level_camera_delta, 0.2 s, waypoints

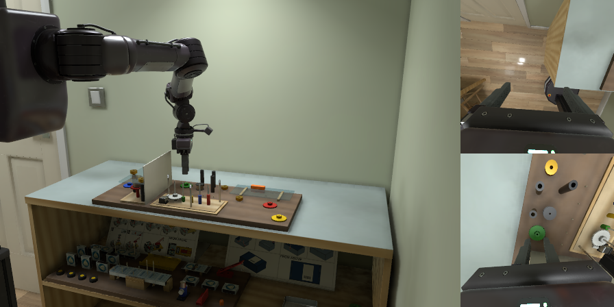R -162 416 1349, 0 100 -1, 2 -1 -100, 26. L -800 208 1457, 0 100 0, 95 0 -32, 110. Base. Camera 497, 0 25 97, 100 0 0

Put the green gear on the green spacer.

R502522500501500500500 L501500500500500500500 B500500500
